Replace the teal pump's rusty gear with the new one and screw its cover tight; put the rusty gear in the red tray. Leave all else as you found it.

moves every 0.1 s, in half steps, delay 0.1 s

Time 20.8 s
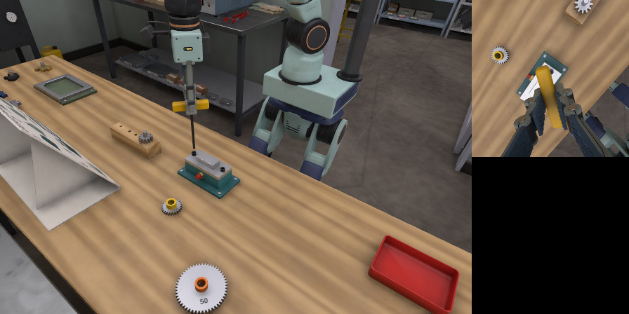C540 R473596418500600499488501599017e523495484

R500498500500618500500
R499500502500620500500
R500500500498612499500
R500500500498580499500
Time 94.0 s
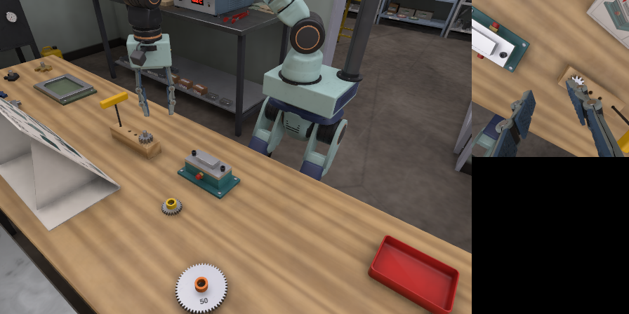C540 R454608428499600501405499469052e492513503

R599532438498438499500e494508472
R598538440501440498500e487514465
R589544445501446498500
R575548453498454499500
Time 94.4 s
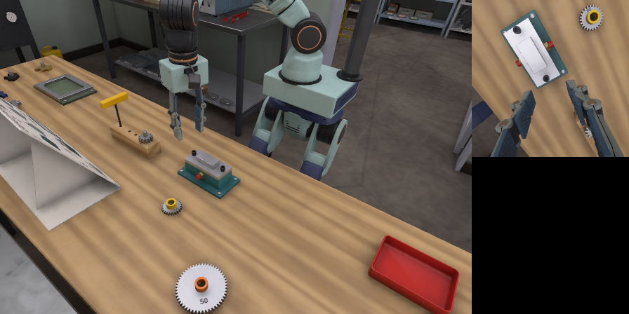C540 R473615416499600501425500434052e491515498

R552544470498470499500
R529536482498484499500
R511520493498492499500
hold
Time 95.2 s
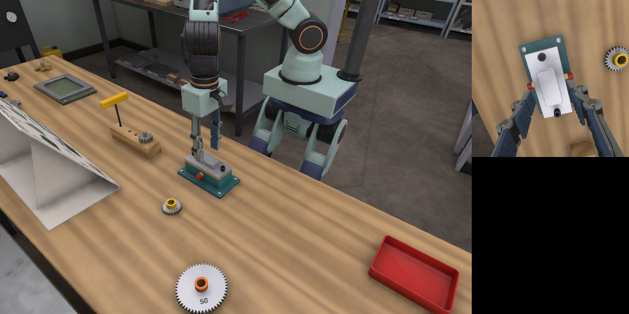C540 R482624410500600500441500419052e488519491

R500534500
R498526499
R500516500e492512501
hold
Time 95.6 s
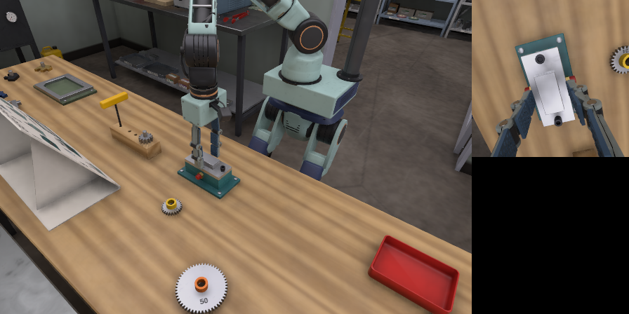C540 R482630410500600501440501420052e485522489

hold
R500500500500500500460
R500500500500500500460
R500500500500500500460
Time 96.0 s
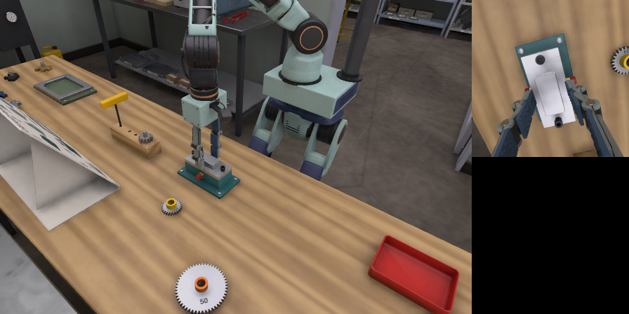C540 R483630410500600501440501420039e485523489

R500500500500500500460
hold
hold
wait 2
R500482500
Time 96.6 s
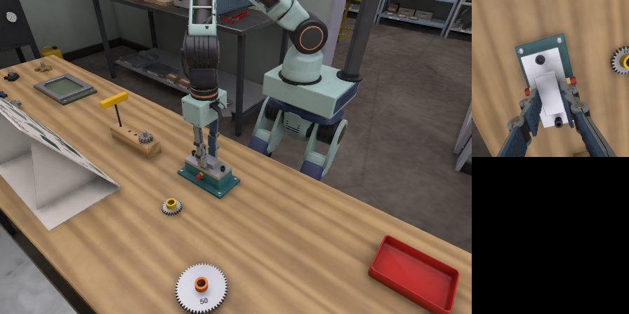C540 R483630410500600500440500420030e485523489

R500466500
R502454501
R507454508
R522468533499500502500
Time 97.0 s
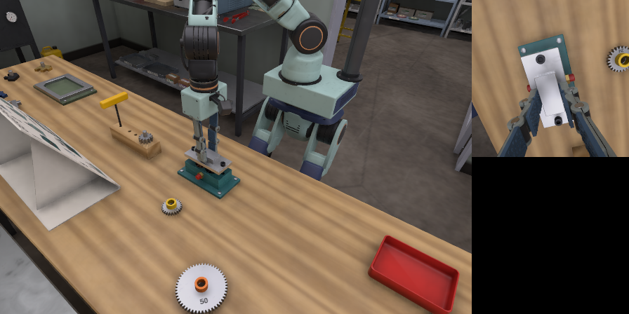C540 R483623410500600500440501420030e488518492

R544490560e526464551
R557518576
R558544579
R546566561
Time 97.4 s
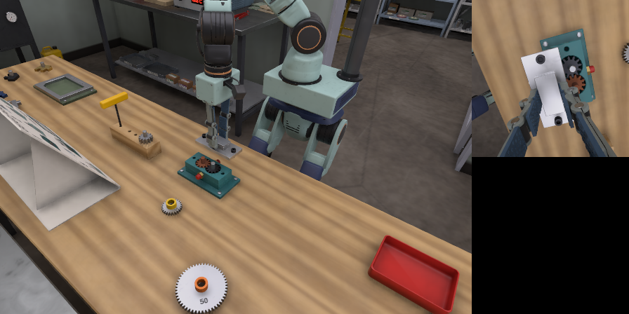C540 R493624424499600499440499420030e494511502

R529574541
R515564520
R505542507e480522487
R502526501e482518491
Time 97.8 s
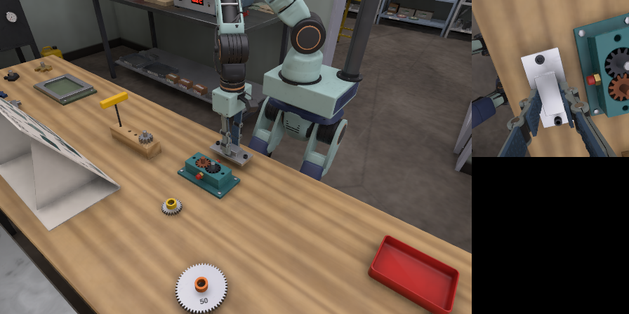C540 R498638431500600500440500420030e491514499

R500520500e489510491
Re497504495
R500502500500500500516
hold
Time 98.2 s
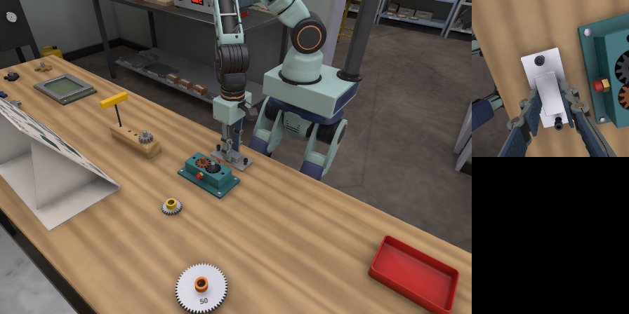C540 R498642431500600500440500420030e490516498

hold
hold
hold
hold
R500484500
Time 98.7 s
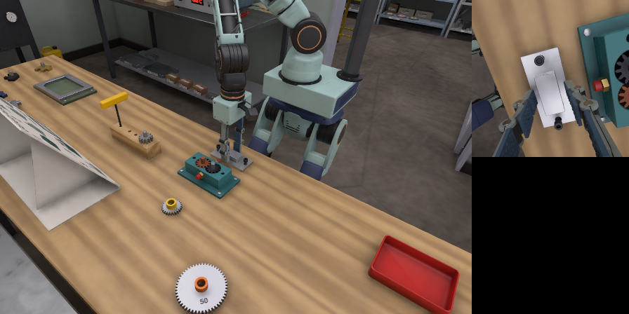C540 R498642431500600500440500420046e490516498

R498464499500500500488
R490444487498500499500
R479434471
R464438452
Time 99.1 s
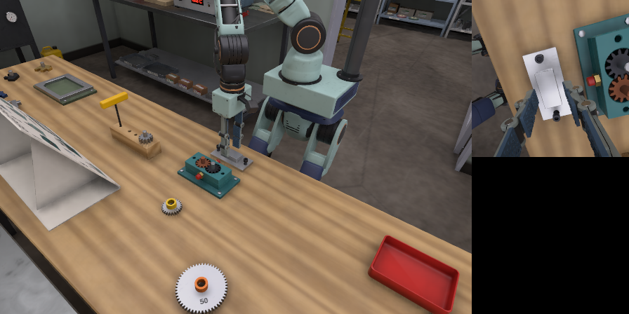C540 R497633429500600499440499420034e493512502

R451446433
R447466425e474530459
R450486430e470536454
R464508452500498500500
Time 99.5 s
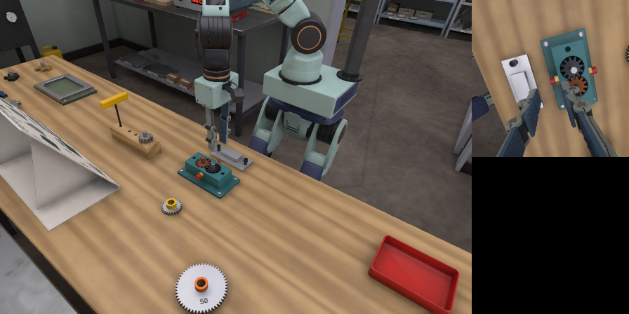C540 R486623415501600500440500420034e489517494

R481520475
R493514489
hold
R500500500
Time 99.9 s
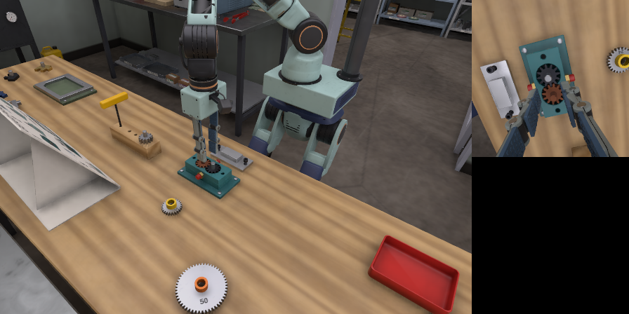C540 R483625410501600500441500419034e487520491

hold
R499504502
R491514508500500503500
R482528514
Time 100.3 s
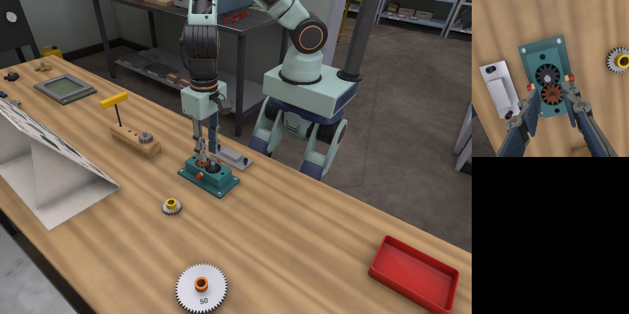C540 R482626410500600500441500419034e486520491

R483532512
R488530509500502500500
R495518503
R497506500
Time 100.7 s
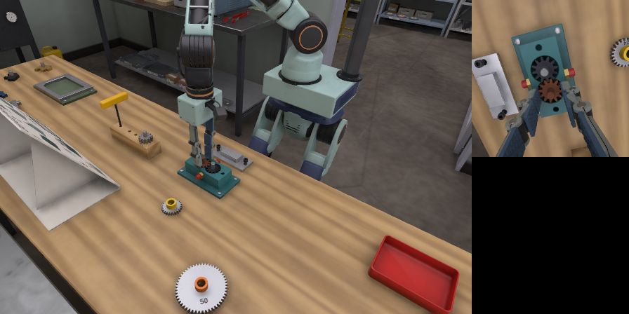C540 R479632413500600500440500420034e485522491

hold
R500500500500500500466
hold
hold
